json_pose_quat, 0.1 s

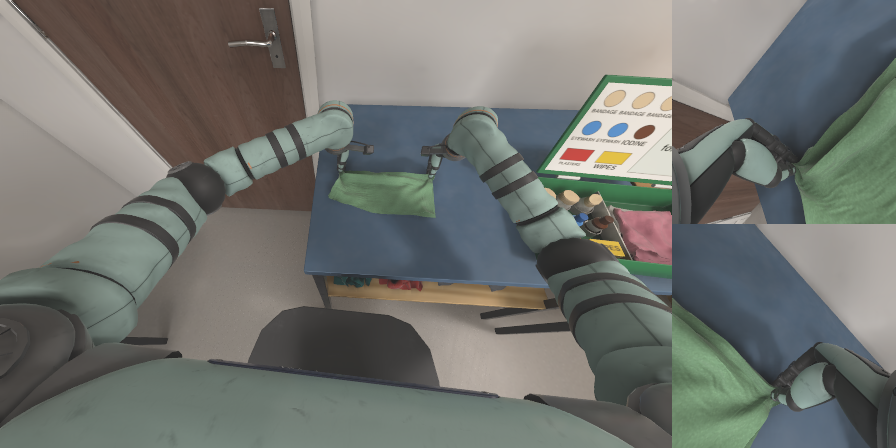R 585 -211 838, -21 1 -98, 98 -5 -21, 0, tips 11 34 104, 16 43 106, 3 42 105. L 582 43 836, -21 0 -98, -98 -2 21, 0, tips 10 -36 103, 18 -45 106, 5 -42 104. Base. Head 6 54. Camera 133 7 1341, 46 6 -88, 10 -99 -1
{"right": {"position": [0.585, -0.211, 0.838], "rotation": [0.078, -0.720, -0.686, 0.071], "gripper": 0.000, "thumb": [0.011, 0.034, 0.104], "index": [0.016, 0.043, 0.106], "middle": [0.003, 0.042, 0.105]}, "left": {"position": [0.582, 0.043, 0.836], "rotation": [0.073, 0.711, -0.695, -0.075], "gripper": 0.000, "thumb": [0.010, -0.036, 0.103], "index": [0.018, -0.045, 0.106], "middle": [0.005, -0.042, 0.104]}, "base": [0.000, 0.000, 0.000], "head": [0.101, 0.949]}

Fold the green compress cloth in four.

{"right": {"position": [0.587, -0.212, 0.838], "gripper": 0.024, "thumb": [0.013, 0.019, 0.105], "index": [0.018, 0.060, 0.107], "middle": [0.003, 0.055, 0.105]}, "left": {"position": [0.586, 0.044, 0.837], "gripper": 0.026, "thumb": [0.012, -0.019, 0.105], "index": [0.018, -0.062, 0.106], "middle": [0.005, -0.059, 0.106]}}
